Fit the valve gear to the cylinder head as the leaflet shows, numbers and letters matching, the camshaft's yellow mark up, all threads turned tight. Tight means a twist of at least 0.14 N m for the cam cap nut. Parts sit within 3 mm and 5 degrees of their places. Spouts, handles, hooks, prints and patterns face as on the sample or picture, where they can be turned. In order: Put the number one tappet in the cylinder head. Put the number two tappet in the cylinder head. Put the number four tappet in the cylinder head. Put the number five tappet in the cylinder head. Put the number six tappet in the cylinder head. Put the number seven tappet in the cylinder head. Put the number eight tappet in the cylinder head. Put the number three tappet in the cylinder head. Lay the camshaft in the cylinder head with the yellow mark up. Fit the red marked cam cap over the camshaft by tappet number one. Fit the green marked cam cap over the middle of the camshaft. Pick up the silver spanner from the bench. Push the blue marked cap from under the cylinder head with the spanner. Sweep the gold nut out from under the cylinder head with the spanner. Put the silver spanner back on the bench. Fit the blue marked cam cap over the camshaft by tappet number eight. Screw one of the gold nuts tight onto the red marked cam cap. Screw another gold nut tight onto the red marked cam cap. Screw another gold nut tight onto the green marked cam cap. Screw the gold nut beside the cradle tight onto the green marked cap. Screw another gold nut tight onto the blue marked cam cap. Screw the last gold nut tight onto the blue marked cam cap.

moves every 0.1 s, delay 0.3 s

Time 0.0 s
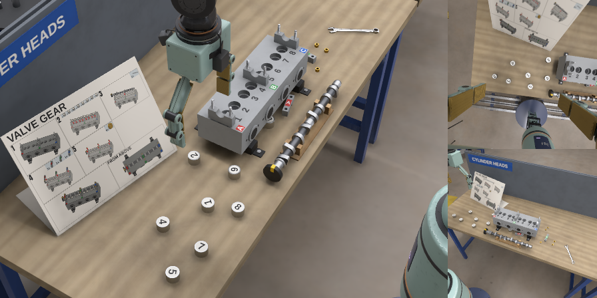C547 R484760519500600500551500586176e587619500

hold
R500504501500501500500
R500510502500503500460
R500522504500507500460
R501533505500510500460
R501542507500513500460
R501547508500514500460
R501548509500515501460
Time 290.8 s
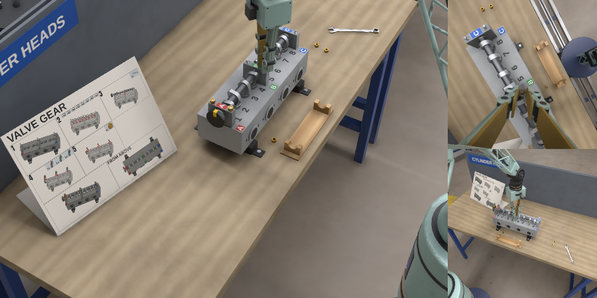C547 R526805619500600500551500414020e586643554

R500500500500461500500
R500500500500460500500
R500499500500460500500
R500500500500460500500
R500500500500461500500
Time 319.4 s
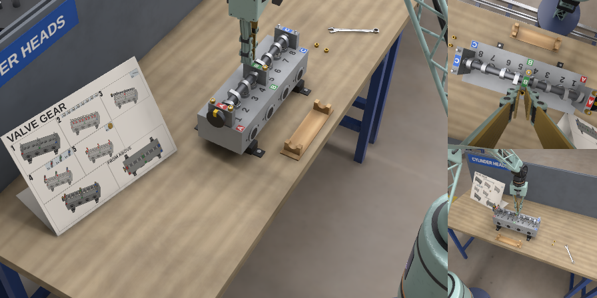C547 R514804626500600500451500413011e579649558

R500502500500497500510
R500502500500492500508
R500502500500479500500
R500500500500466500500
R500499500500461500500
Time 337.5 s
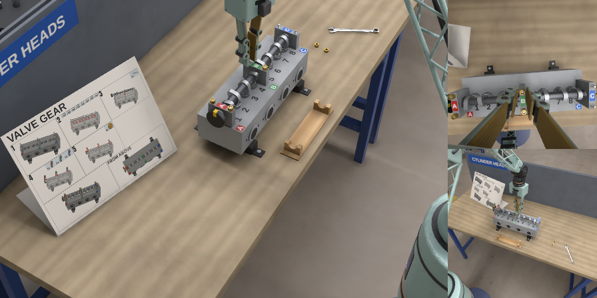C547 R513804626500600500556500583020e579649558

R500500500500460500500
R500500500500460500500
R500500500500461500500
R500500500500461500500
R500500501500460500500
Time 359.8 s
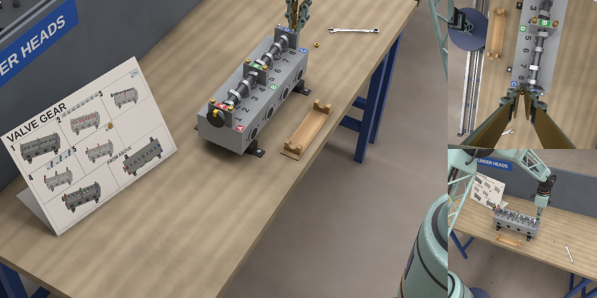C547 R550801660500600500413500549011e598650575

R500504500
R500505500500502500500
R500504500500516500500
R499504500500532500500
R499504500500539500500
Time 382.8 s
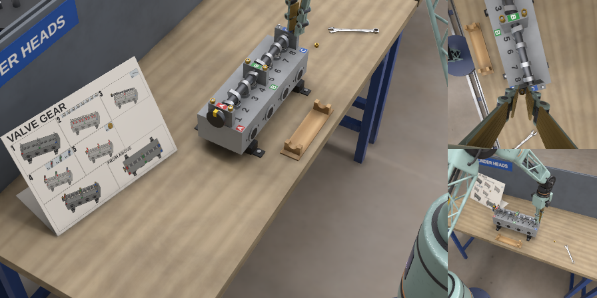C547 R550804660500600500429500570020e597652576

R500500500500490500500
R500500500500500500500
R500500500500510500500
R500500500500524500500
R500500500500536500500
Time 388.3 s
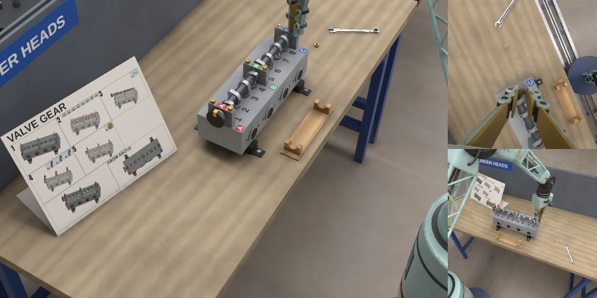C547 R550805660500600500556500417020e597652576

R500500500500461500500
R500500500500460500500
R500500500500460500500
R500500501500461500500
R500500500500460500500
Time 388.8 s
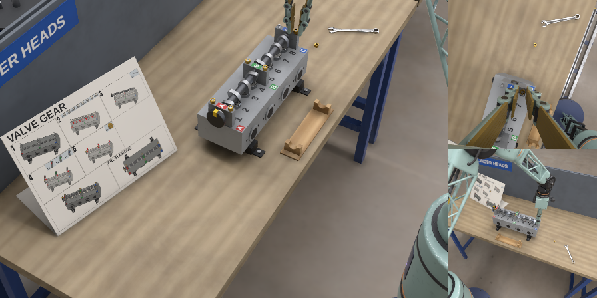C547 R550805660500600500596500472020e597652576

R500500500500460500500
R500500500500461500500
R500500500500460500500
R500500500500460500500
R500500500500460500500
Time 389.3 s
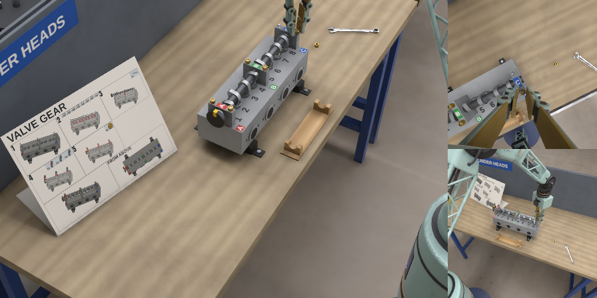C547 R550804660500600500585500553020e597652576

R500500500500461500500
R500500500500461500500
R500500500500460500500
R500499500500460500500
R500500500500460500500
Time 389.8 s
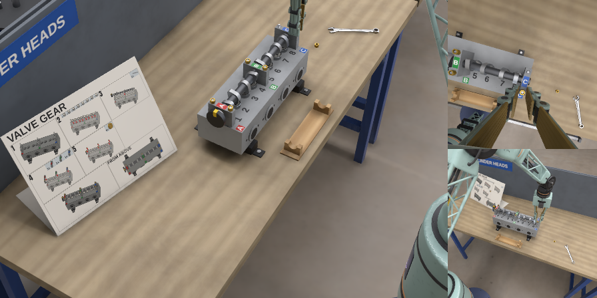C547 R550805660500600500525500597020e597652577

R500500500500460500500
R500500500500461500500
R500500500500461500500
R500500500500460500500
R500500500500460500500
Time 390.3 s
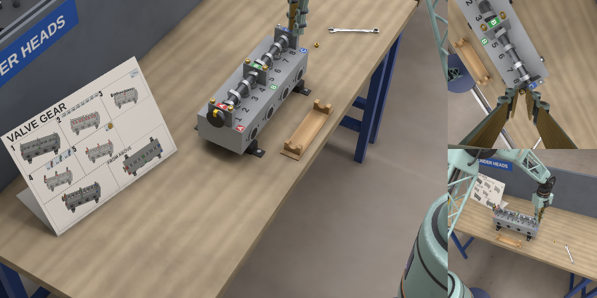C547 R550804660500600500451500587020e597652577

R500500500500467500480
R500500500500480501500
hold
R500499500500502500500
R500499501500512500500
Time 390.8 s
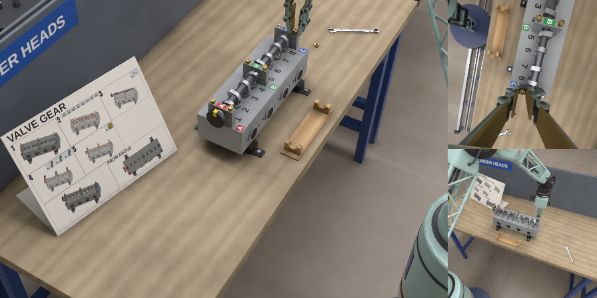C547 R550804660500600500407500536020e597652577

R500499501500527500500
R500499500500538500500
R500499500500541500500
R500499500500541500500
R500499500500541500500
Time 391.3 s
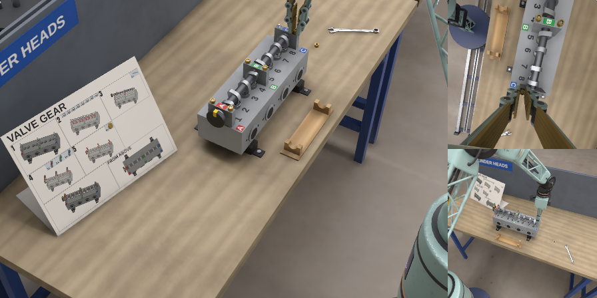C547 R550805660500600500418500557011e597652576

R500499500500541500500
R500499500500541500500
R500499500500540500500
R500499500500540500500
R500499500500540500500
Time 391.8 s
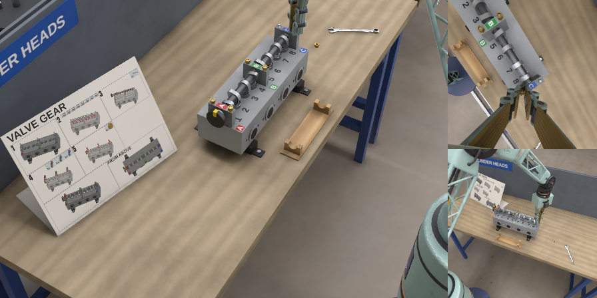C547 R550805660500600500483500599011e597652576

R500499500500541500500
R500499500500541500500
R500499500500540500500
R500499500500540500500
R500499500500541500500
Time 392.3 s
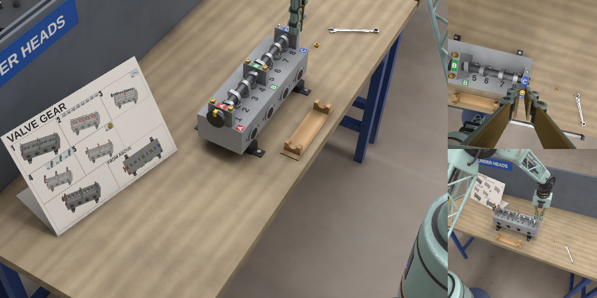C547 R550805660500600500557500582011e597651576

R500499500500541500500
R500499500500540500500
R500499500500540500500
R500499500500541500500
R500499500500541500500
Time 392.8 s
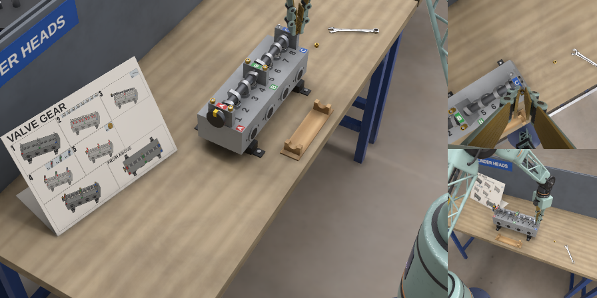C547 R550805660500600500598500519011e597651576

R500499500500540500500
R500499500500540500500
R500499500500540500500
R500499500500540500500
R500499500500540500500
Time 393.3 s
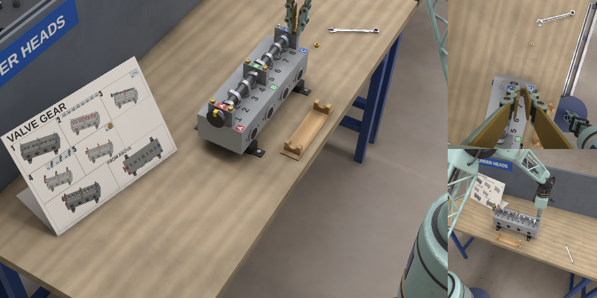C547 R550805660500600500583500444011e597652576

R499499500500541501500
R499499500500541501500
R500499500500540500500
R500499500500540500500
R499500500500534500500
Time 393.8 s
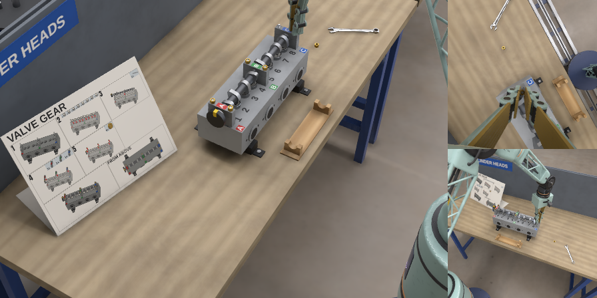C547 R550805660500600500520500402011e597652576

R500500500500518501500
R500500500500506501500
hold
hold
R500499500500502500510
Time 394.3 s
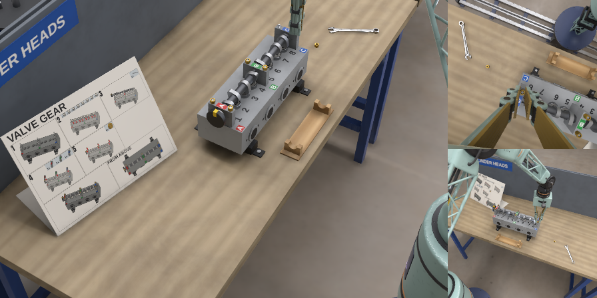C547 R550805660500600500470500405012e597652576

hold
hold
hold
R500500500
hold
hold
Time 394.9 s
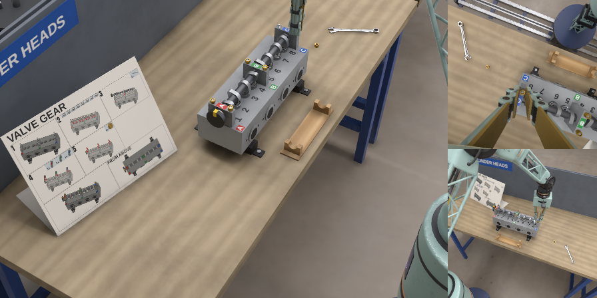C547 R550804660500600500468500405022e597651576

hold
R500496500
R500491501500499500508
R501487502500496500500
R502487504500492500500
R504490506500487500500
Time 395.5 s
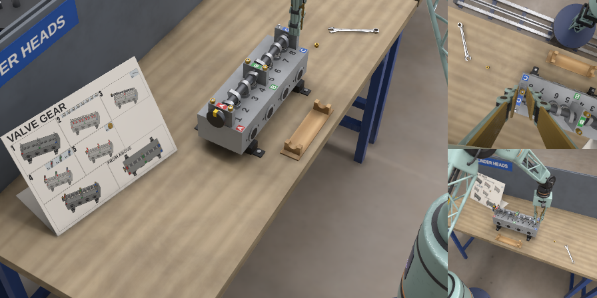C547 R550803661500600500468500405022e598651576

R505494509500484500500
R506499510500482499500
R506500509500481499500
R505500509500481500500
R506500510500481500500
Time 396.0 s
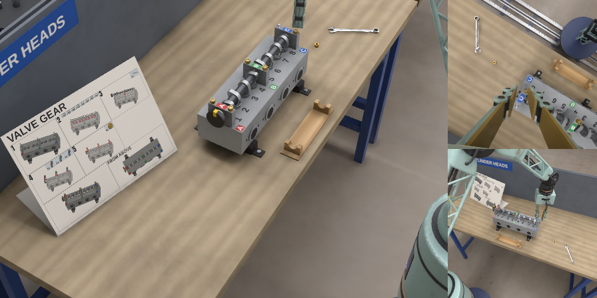C547 R553798664500600500493500400030e600651576

R506501510500481500500
R506502509500482500500
R506504509500482500500
R505507510501481500500
R506510510501481500500
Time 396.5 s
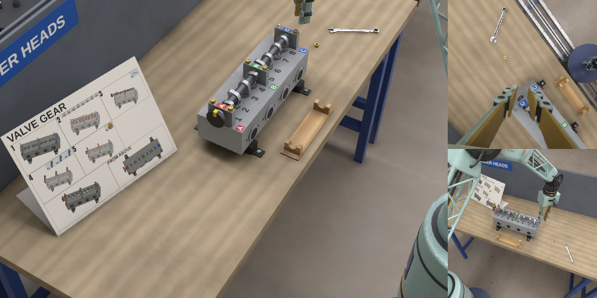C547 R556799669500600500529500404030e601652580

R506513509501482500500
R506515510500482500500
R506514510500481500500
R506513510501481500500
R506514509501481500500
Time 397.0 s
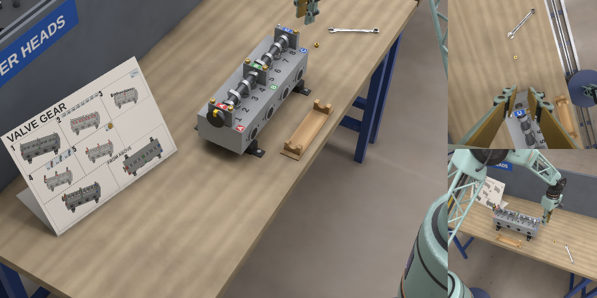C547 R559805675500600500561500421030e601656585

R506514509501482500500
R506514510501482500500
R506513509500481500500
R506514510500481500500
R506515510501482500500
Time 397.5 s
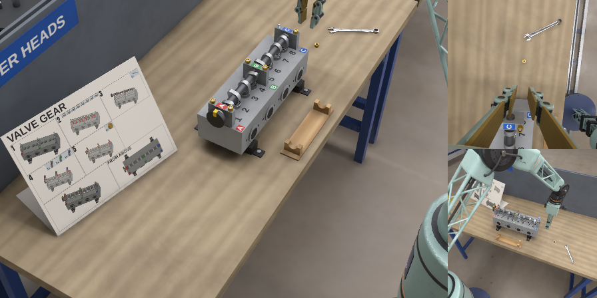C547 R562812680500600500585500448030e601661591

R506514509501481500500
R506514509501481500500
R506514510501482500500
R506513509501482500500
R506514509500481500500
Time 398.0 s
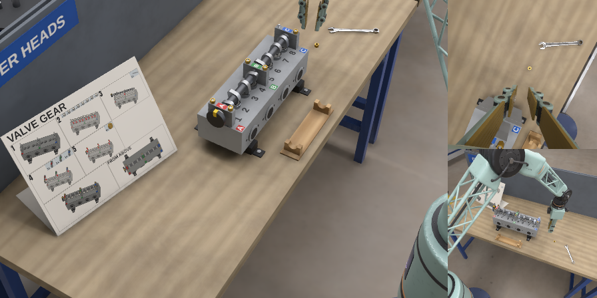C547 R565820685500600500598500482030e602666597

R506514510500481500500
R505514510501482500500
R505513509501481500500
R506514509501481500500
R506515510501482500500
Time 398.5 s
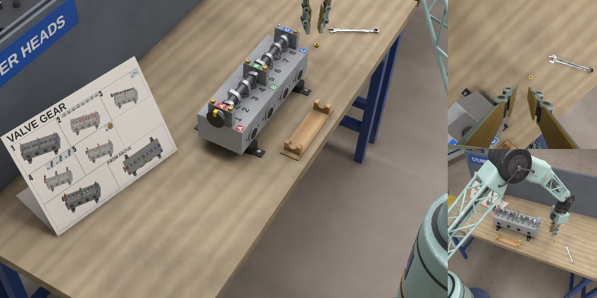C547 R569827690500600499598500518030e602672603

R506514510501482500500
R506514510501482500500
R506515509500482500500
R505516507500485500500
R503518505501489500500
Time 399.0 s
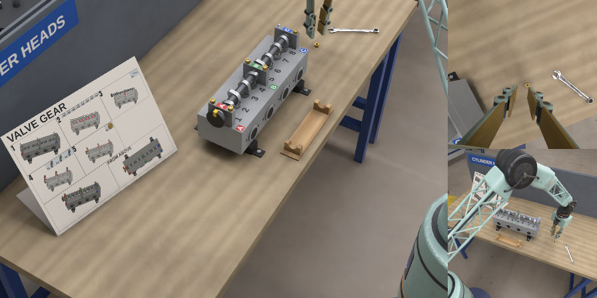C547 R572835696500600500586500551030e603678609

R502516503501494500500
R501511501
hold
R500502500
hold
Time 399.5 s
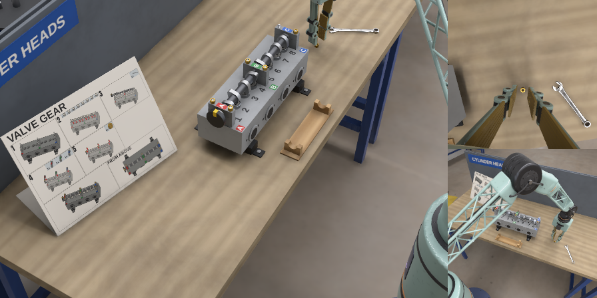C547 R574844698500600500575500566030e603683613

hold
R500507500500499500500
R500513500500498500470
R500513500
R501507500
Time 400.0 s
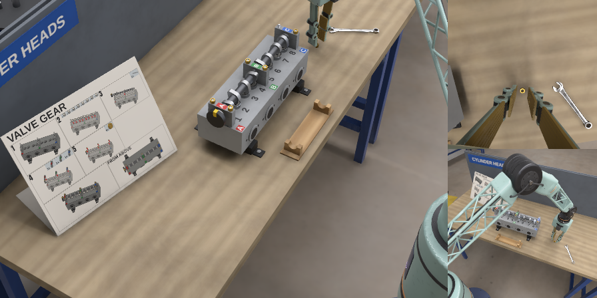C547 R574845698500600500575500566030e603684614

hold
hold
hold
hold
R500496500500499500500
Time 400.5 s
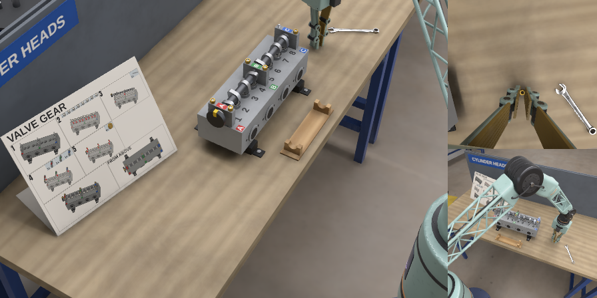C547 R574848698500600500574500567012e603686615

R499491499500498500500
R496483497500495500500
R494479495500491500500
R491478492500486499500
R489479490500482499500
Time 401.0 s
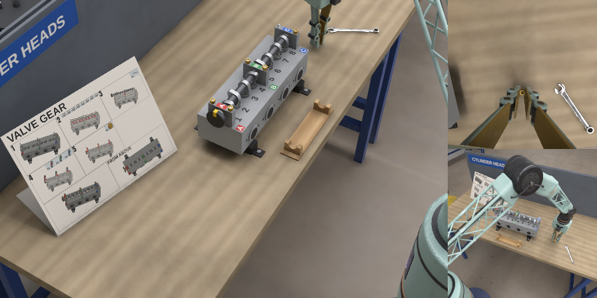C547 R573845698499600500572500570011e603683613

R487480489499481500500
R488480490499481500500
R488480490499481500500
R488480489499481500500
R488481490499482500500
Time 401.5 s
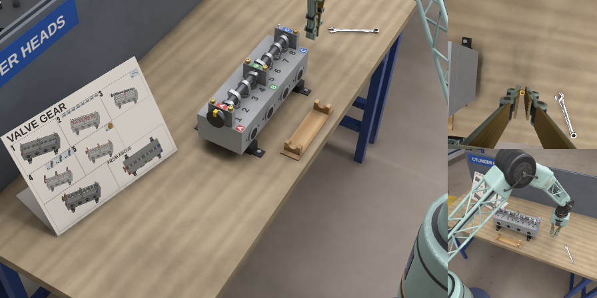C547 R567833693500600501546499589011e601675606

R488480490499481500500
R487481490499481500500
R488481489499481500500
R488480489500481500500
R488480489500481500500
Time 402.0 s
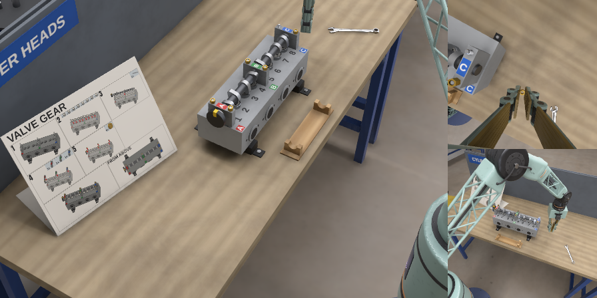C547 R560822687500600500511500599011e598669599

R488480489499482500500
R488481490499482500500
R488481490499481500500
R488480490499481500500
R488480489499481500500
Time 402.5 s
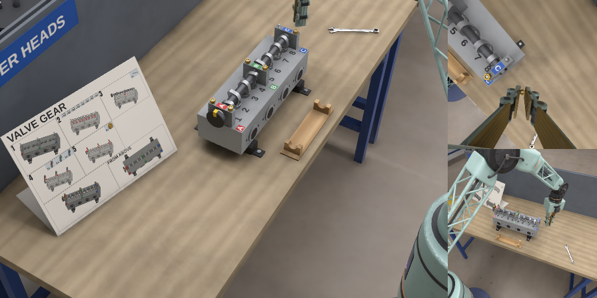C547 R554811681500600501475500597011e597663591

R487483490499481501500
R487485490499481500500
R488486490500481500500
R488490489500482500500
R488492489499482500500
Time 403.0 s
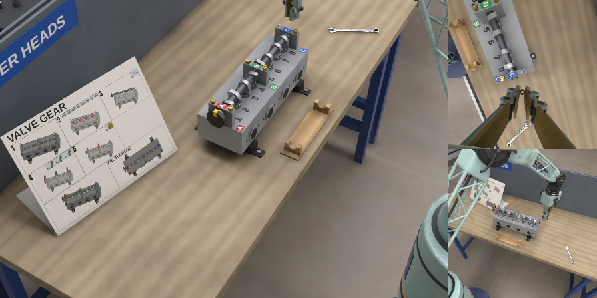C547 R547801675500600500441500581011e595658585

R488495490499481500500
R489497490499482501500
R490502492500485501500
R492507494500488500500
R495510496500493500500
